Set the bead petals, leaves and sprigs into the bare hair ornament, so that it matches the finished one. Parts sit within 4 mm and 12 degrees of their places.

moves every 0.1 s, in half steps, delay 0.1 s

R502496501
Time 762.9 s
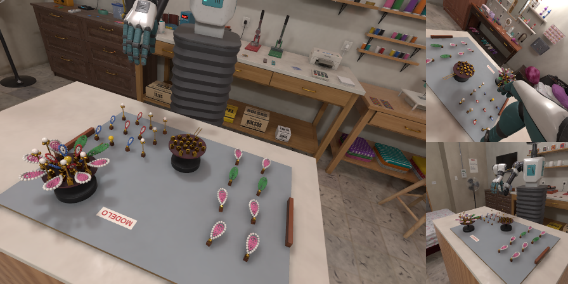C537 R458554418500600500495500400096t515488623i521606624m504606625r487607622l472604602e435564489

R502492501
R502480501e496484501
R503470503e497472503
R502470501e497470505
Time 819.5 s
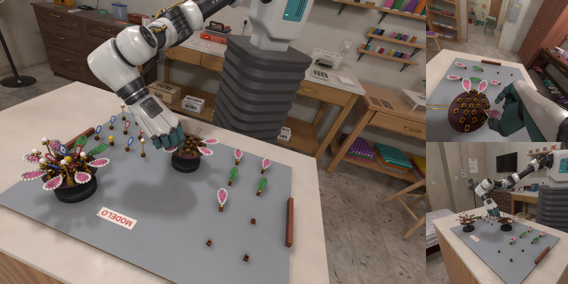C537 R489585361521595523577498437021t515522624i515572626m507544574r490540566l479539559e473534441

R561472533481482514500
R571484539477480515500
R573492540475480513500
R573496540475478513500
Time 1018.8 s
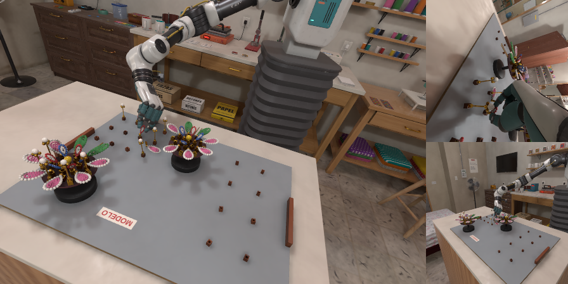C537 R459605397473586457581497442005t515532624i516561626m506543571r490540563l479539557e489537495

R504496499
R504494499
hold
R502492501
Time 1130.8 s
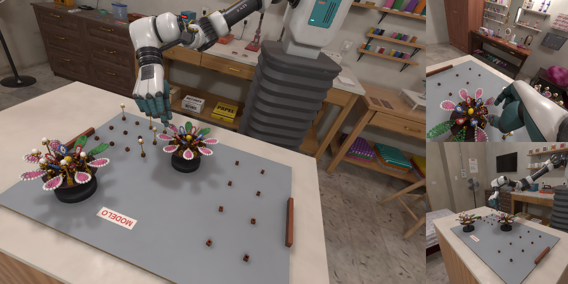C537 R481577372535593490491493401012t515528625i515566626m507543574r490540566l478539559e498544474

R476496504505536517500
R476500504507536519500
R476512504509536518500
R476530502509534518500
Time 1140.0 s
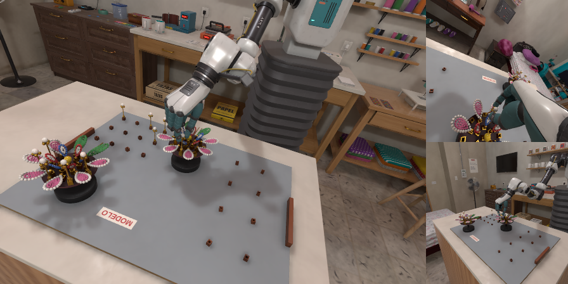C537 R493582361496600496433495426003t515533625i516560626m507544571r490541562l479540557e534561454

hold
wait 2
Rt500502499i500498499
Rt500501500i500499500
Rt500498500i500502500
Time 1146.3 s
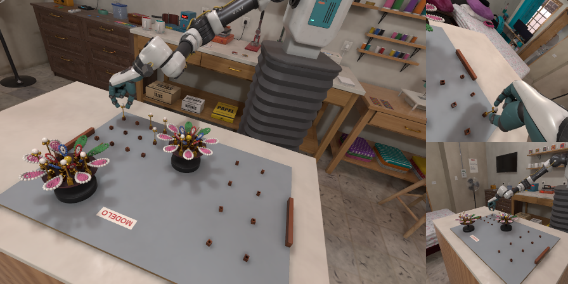C537 R436600418495600499401495486006t515532625i515563625m506544574r490540566l479539559e495546498

Rt500505500
Rt500502499i500499499
Rt501503499i501497499m500500499r500500499l500500499
Rm500500497r500501498l500501498
hold
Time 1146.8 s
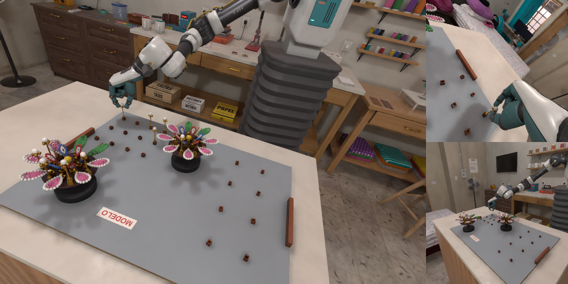C537 R436600418495600499401495486003t515534625i516561625m506544573r490540565l479539559e495546498

Rt500503499r500501498
hold
hold
hold
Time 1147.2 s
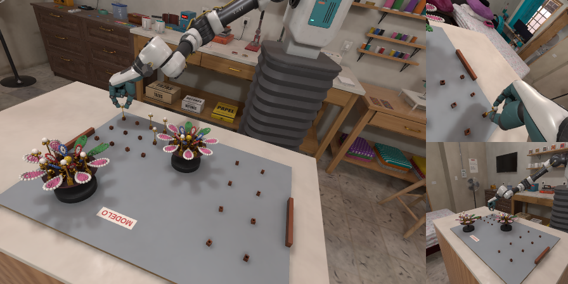C537 R436600418495600499401495486003t515534625i516561626m506544571r490541563l479540557e495546498

hold
R504496501499500502500
R505496503497502503500
hold
R502494501
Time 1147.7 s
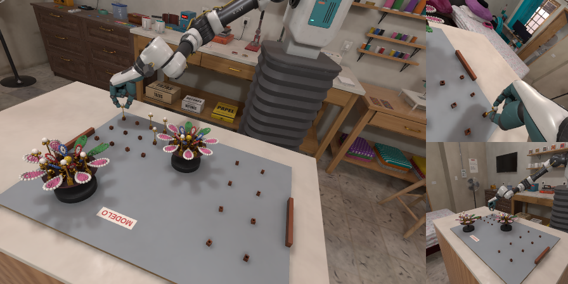C537 R436600419494600497401493487003t515534625i516561626m506544571r490541563l479540557e495546499

R502492499
R502488499
R502480499
R504472499
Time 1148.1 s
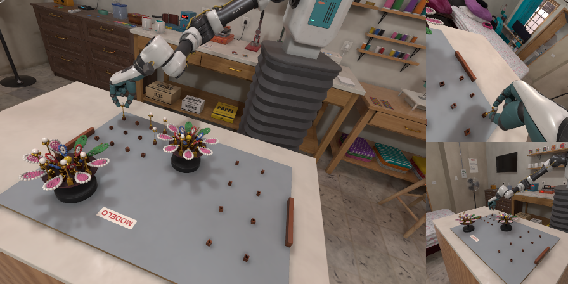C537 R436598419494600497401493487003t515534625i516561626m506544571r490541563l479540557e494544499

R511464495
R523458487
R544450471
R561446458500502500500
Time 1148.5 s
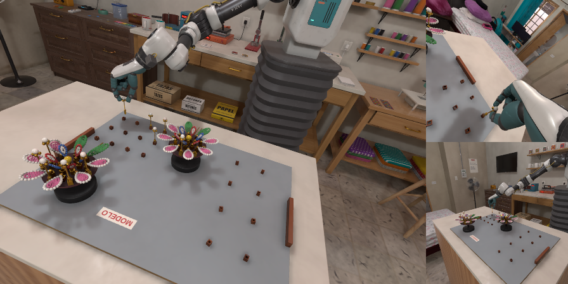C537 R439591417494600497401493487003t515534625i516561626m506544571r490541563l479540557e492541500

R563450458
R554462464
R545468469500502500500
R544468471
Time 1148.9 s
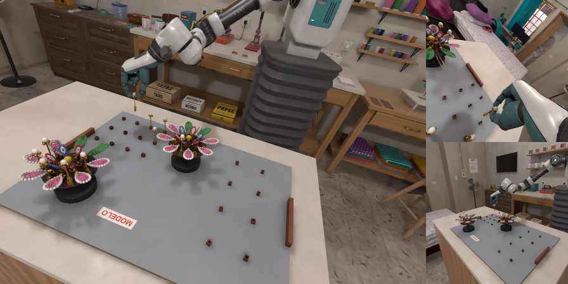C537 R450582409494600497401493488003t515534625i516561626m506544571r490541563l479540557e496547493

R546466471
R546468471500502500500
R546468471
R546468471
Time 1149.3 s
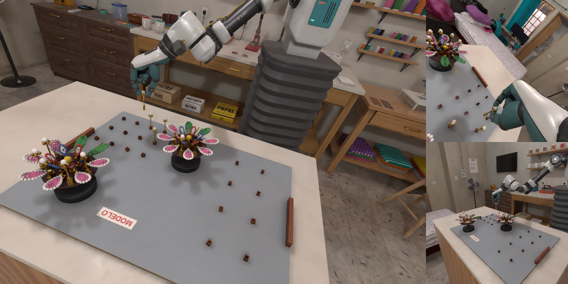C537 R459576402494600497401493490003t515534625i516561626m506544571r490541563l479540557e503554483

R546466471
R546466471502502499500
R544468471
R547470468500502500500
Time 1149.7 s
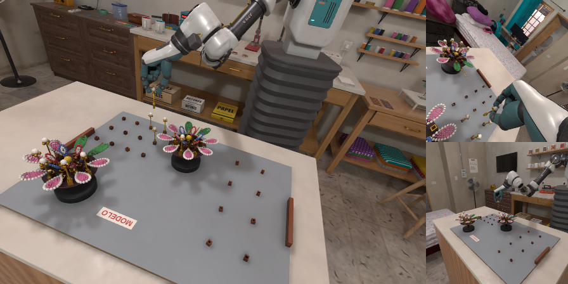C537 R469570396494600498401494490003t515534625i516561626m506544571r490541563l479540557e512558472

R564470460
R579470449501502502500
R590478442501504502500
R589492440500504500500
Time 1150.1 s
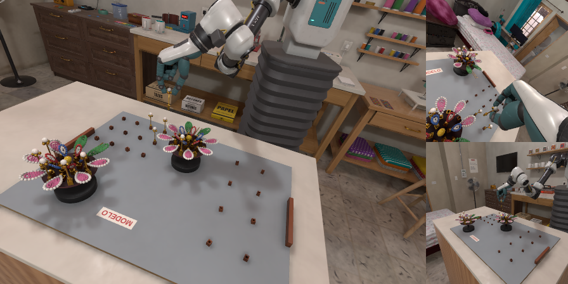C537 R484564385493600498401493492003t515535625i516561626m506544571r490541563l479540557e532560454

R588506443
R587516445500502500500
R578532452
R567546457498502501500
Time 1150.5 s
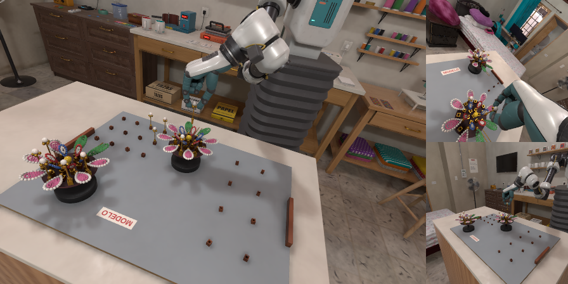C537 R500567374493600498400493494003t515535625i516561626m506544571r490541563l479540557e546559446

R546550471
R527542484
R512526497500502500500
R504514501
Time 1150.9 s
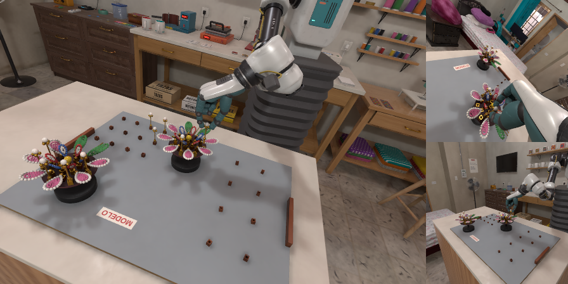C537 R508577369493600498400493495003t515535625i516561626m506544571r490541563l479540557e555559444

hold
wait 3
R503496503
hold
R503496503
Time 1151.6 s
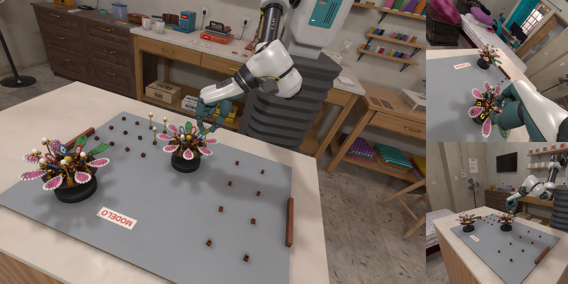C537 R508578369493600498400493495003t515535625i516561626m506544571r490541563l479540557e555559444

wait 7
R502498501
R502500501500498500500
R502502501
R501504504
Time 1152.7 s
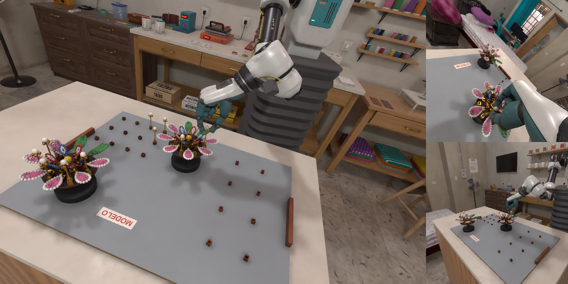C537 R509578369493600498400493495003t515535625i516561626m506544571r490541563l479540557e555559444

R501506504
R502506501
R502504501
hold
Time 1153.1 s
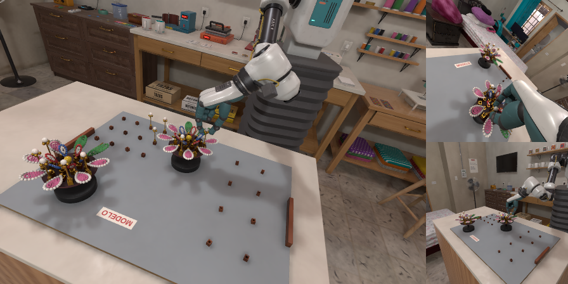C537 R508580369493600498400493494003t515535625i516561626m506544571r490541563l479540557e555560445

R502500501
hold
R502498501
hold
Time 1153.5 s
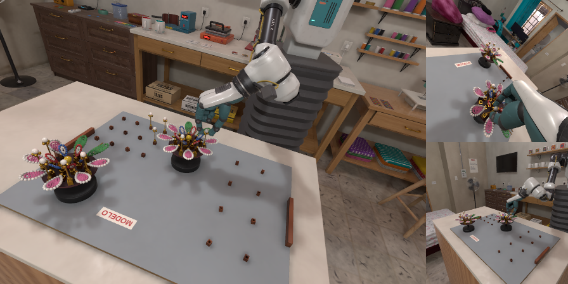C537 R508581369493600498400493494003t515535625i516561626m506544571r490541563l479540557e555560445

hold
R503498503
R502500501
R502502501
R502500501
R502500501
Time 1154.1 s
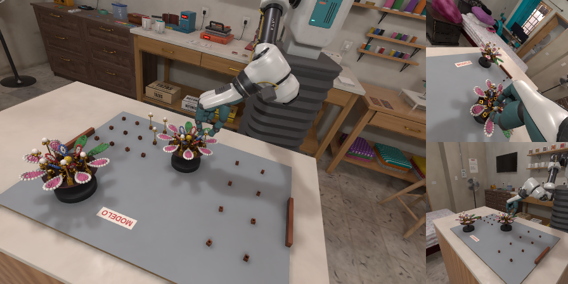C537 R508582369493600498400493494003t515535625i516561626m506544571r490541563l479540557e555560445

R502500501
hold
hold
hold
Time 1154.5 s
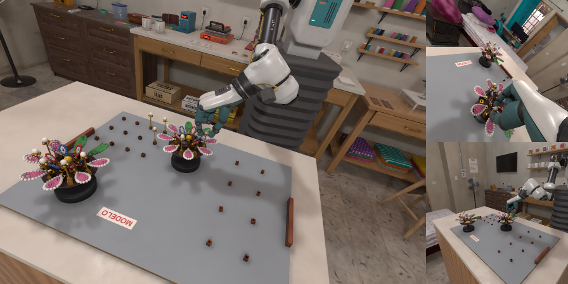C537 R509582369493600498400493494004t515534625i516562626m506544571r490541563l479540557e555560446

Rt501501500i500499500
Rt500501500i500499500
Rt500498500i500502500
Rt500496500i500504500
hold
Rt500496500i500502500m500500501
Ri499500500m500500502r500500502l500500501
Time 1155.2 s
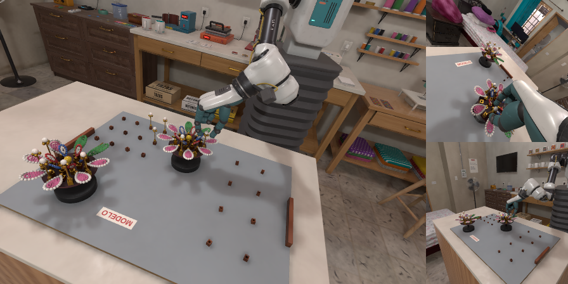C537 R509582369493600498400493494009t515531625i516565626m506544571r490541563l479540557e555560446

hold
R503494503m500500502
R503492503r500499501l500499501
R499482504r500499501
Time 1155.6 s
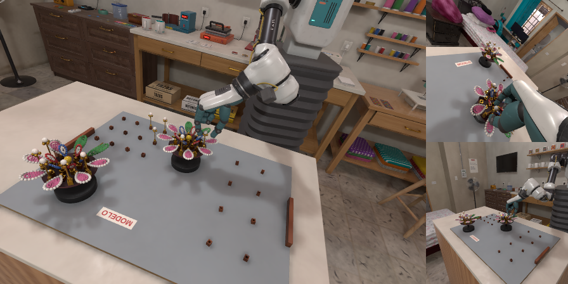C537 R509582369493600498400493494010t515529625i515565626m506544574r490541565l478540558e555560446

R496468507
R483460521500502500500t500499500i500501500
R466460543502506499500l501500500
R449472562502508499500
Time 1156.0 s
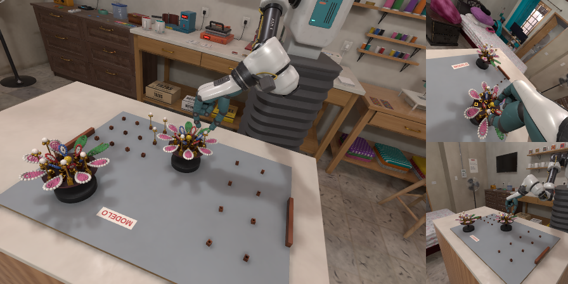C537 R506576372493600498400493495011t515529625i515565626m506544574r490540566l478539559e554560445

R435494574500508500500
R439516571499508498500
R451524557501508498500
R463528545502506499500
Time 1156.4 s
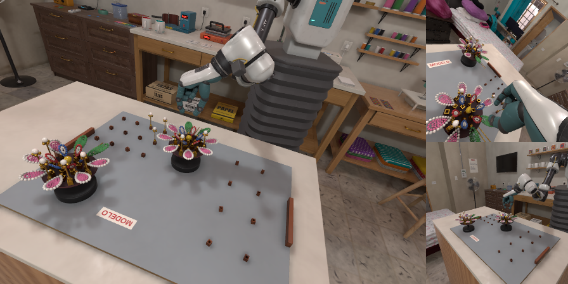C537 R493577385494600499400494501012t515528625i515566626m506544574r490540566l479539559e542564454

R467528540500506500500
R467530540500506500500
R467530540
R467532540500504500500
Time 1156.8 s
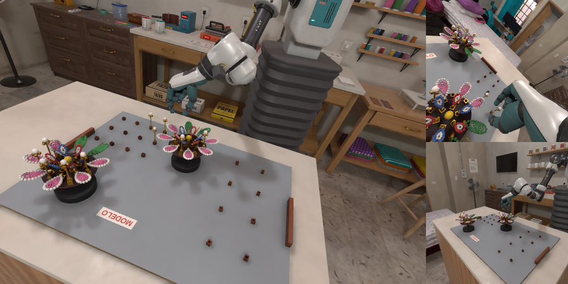C537 R486584394495600500400495505012t515528625i515566626m506544574r490540566l479539559e534566464

R467532540500506500500
R466534541500506500500
R464538543500506500500
R471532537
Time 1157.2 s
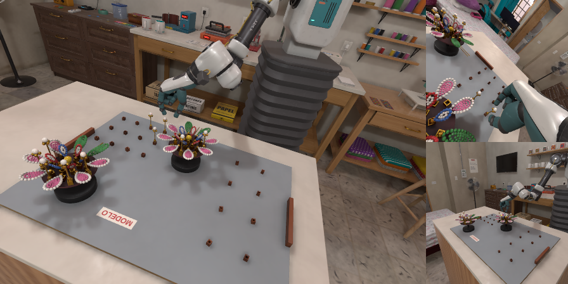C537 R478591402495600500401495509012t515528625i515566626m506544574r490540566l479539559e527567474

R485520521500502500500
R496506507
hold
hold
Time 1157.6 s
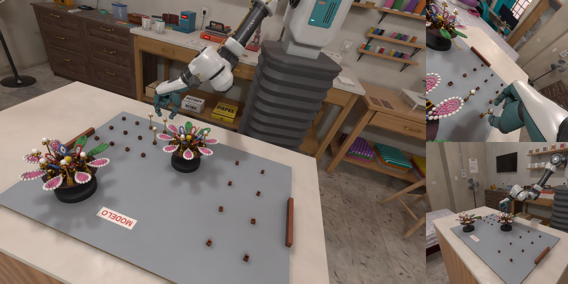C537 R475596406495600500401495510012t515528625i515566626m506544574r490540566l479539559e523567480

hold
R502498501
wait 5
R502498499
R502500499500502500500
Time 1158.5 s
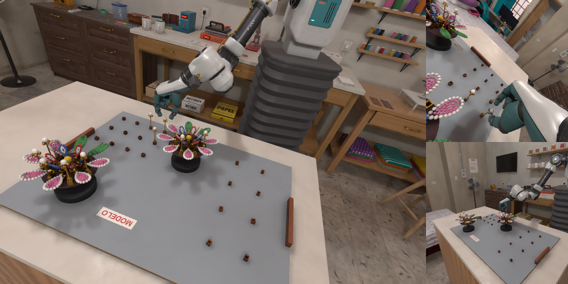C537 R475596406495600500401495510012t515528625i515566626m506544574r490540566l479539559e523567480

R502504499
R502506499499502498500
R502508499
R500508500
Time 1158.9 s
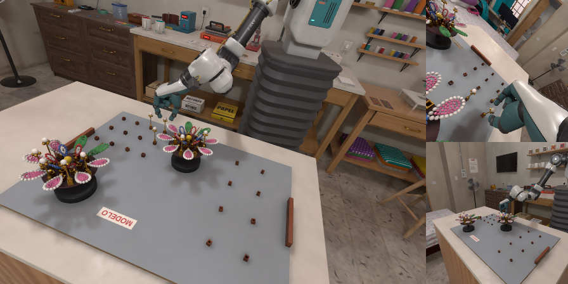C537 R475597406496600500401496512012t515528625i515566626m506544574r490540566l479539559e523567479

R502508501
R502506501
hold
R502500499
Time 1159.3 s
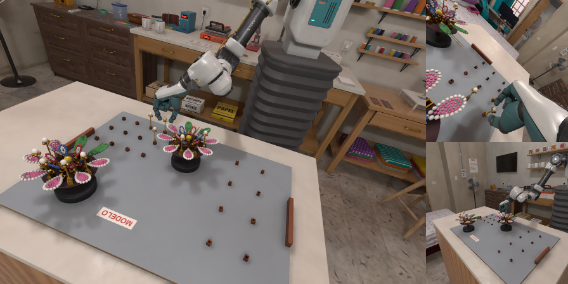C537 R475599406496600500401496512012t515528625i515566626m506544574r490540566l479539559e524568479

Rt500506500i500493500
hold
R502496501t500506500i500493500
Rt500506500i501493500
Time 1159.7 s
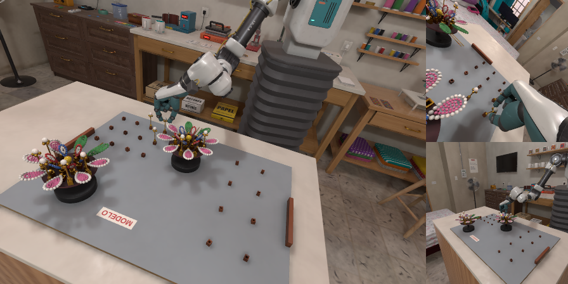C537 R475600406496600500401496512005t515532625i515560626m506544574r490540566l479539559e524568479

Rt501504499i501495499m500500499
Ri501495498m500500498r500501498l500500499
Rm500500497l500501498
Rt500504498r500500498
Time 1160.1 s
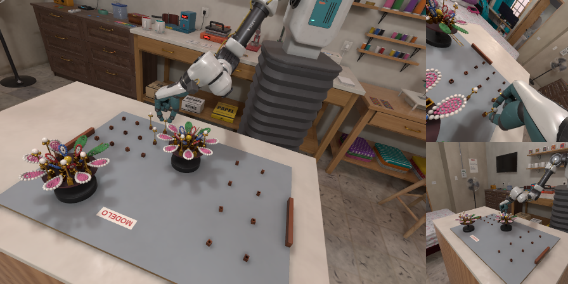C537 R475600406496600500401496512004t515533625i516559626m506544573r490540565l479539559e524568479

hold
hold
hold
R500496500499500498500i500497499m500500499r500501499l500500499
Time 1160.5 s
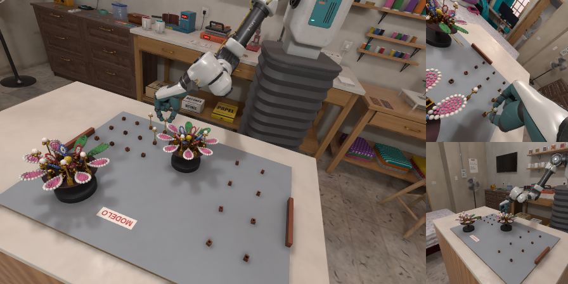C537 R475600406496600500401496512004t515532624i516559626m506544571r490540564l479540557e524568480

R498496501501498496500
hold
hold
R502492501
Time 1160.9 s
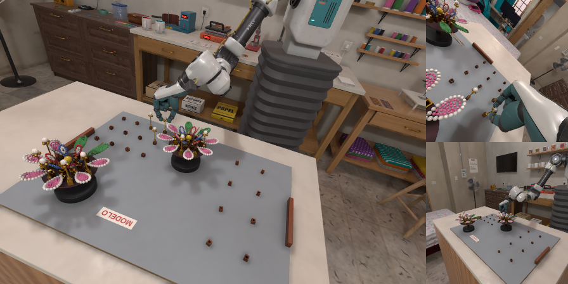C537 R474600406498600500401498511004t515533624i516559626m506544571r490541563l478540557e523567480

R502488501
R502482499
R502476499
R502468501
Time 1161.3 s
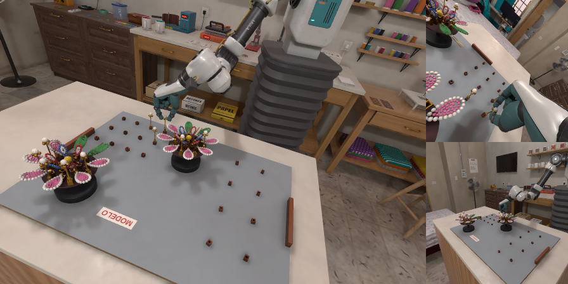C537 R474597406498600500401498511004t515533624i516559626m506544571r490541563l478540556e522567479

R502464501
R502456499
R505450495
R510444483500498500500
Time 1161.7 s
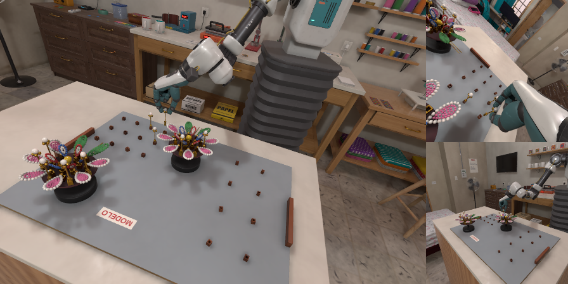C537 R474589405498600500401498511004t515533624i516559626m506544571r490541563l478540556e520565478

R514442467500494500500
R520440451500492500500
R525442439500490500500
R529450432500488500500
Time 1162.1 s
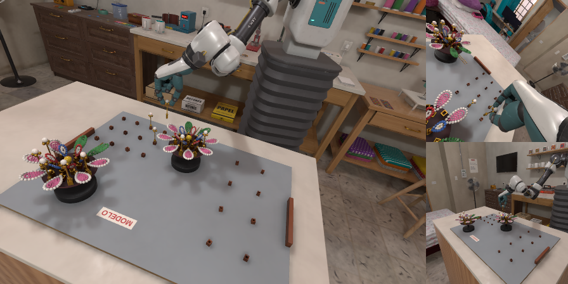C537 R478577396498600500400498506004t515533624i516559626m506544571r490541563l478540556e524562465

R528462430500486500500
R527486430500488500500
R526508437500488500500
R522520450498490501500
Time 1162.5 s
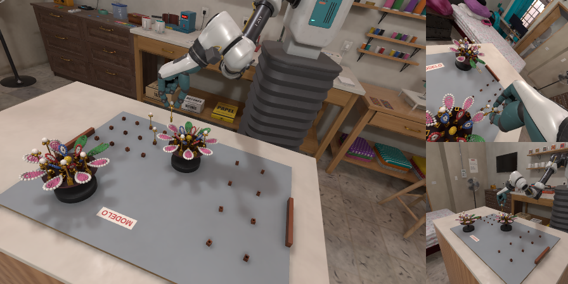C537 R483574381499600500400499497004t515533624i516559626m506544571r490541563l478540556e532559452

R517520464498494501500
R509514481
R506506492498498501500
hold
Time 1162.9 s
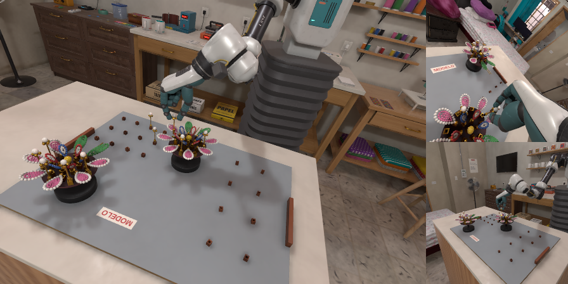C537 R485578376499600500400499494004t515533624i516559626m506544571r490541563l478540556e535558449

hold
hold
R501498502
hold
hold
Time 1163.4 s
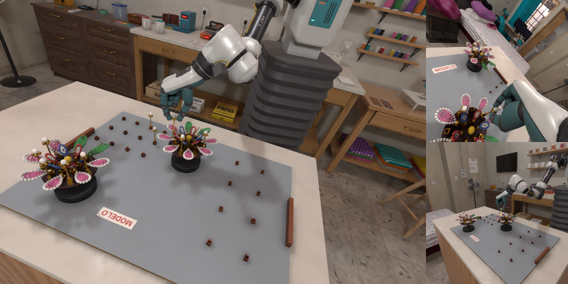C537 R485578376499600499400498493004t515533624i516559626m506544571r490541563l478540556e535558450

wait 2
R503498503501500502500
R503500503
R503504503501500502500
R502504501
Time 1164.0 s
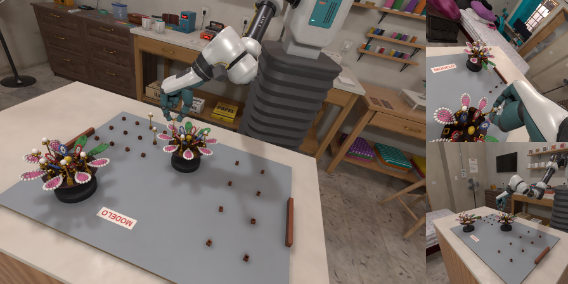C537 R485579376498600500400498493004t515533624i516559626m506544571r490541563l478540556e536559450

R502504501501500502500
R502504501
R503504503
R503502503
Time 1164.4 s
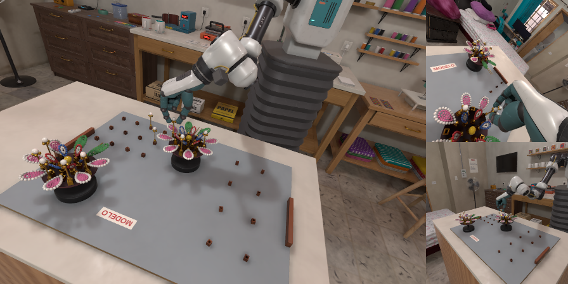C537 R485581376497600500400497493004t515533624i516559626m506544571r490541563l478540556e536559450

R502500501t501503500
hold
R502498501
hold
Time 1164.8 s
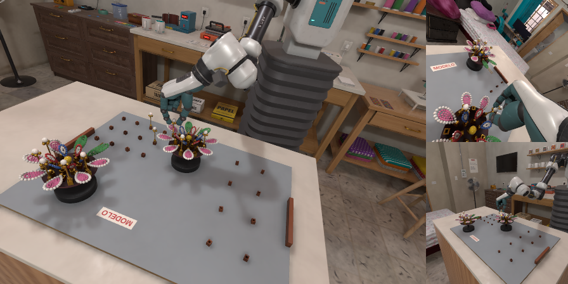C537 R485581376497600500400497493004t515532625i516559626m506544571r490541563l478540556e536559450

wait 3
R502498501
R502500501
R502502501
R502502501
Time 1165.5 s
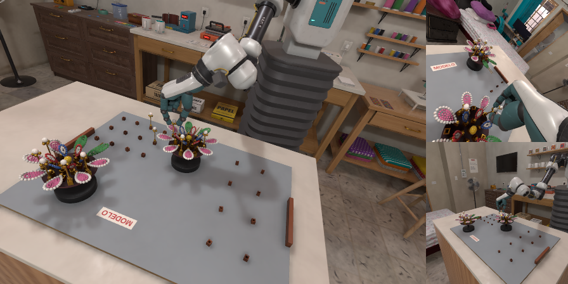C537 R485582376497600500400497493004t515532625i516559626m506544571r490541563l478540556e536560451

hold
R503498503
hold
hold
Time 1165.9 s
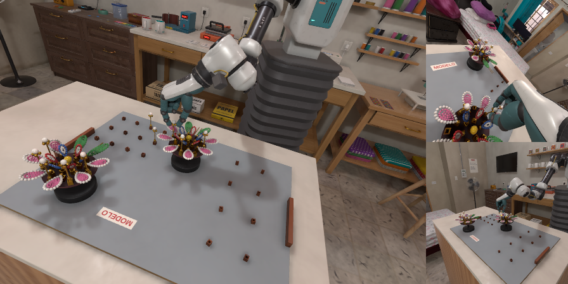C537 R485582376497600500400497493004t515532625i516559626m506544571r490541563l478540556e536560451

hold
Rt500502499i500498499
Rt500499500i500500501
Rt500498500i500502500
Rt500496500i499504500
Rt500495500i499504499
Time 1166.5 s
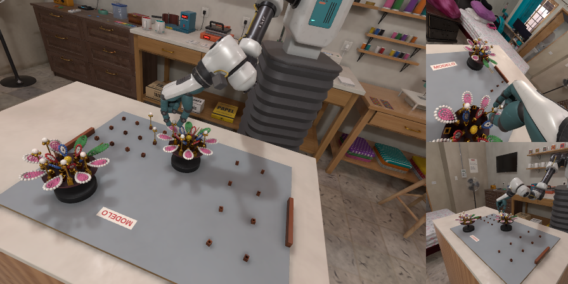C537 R485583376497600500400497493007t515530625i516560626m506544570r490541563l478540556e536560451

Rt500497500i499505500m500500501r500500501l500500501
Rt500499500i500503500m500500502r500500502
Rt500501500i500501500l500500502
R502494501t500502500m500500502r500500502
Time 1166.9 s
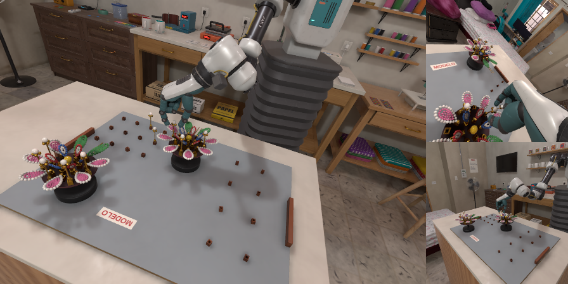C537 R485583376497600500400497493012t515528625i515564626m506544572r490541564l478540558e536560451

R502492501m500500502
R502486501r500499501
R501478504r500499501l501499501
R495472512498498501500
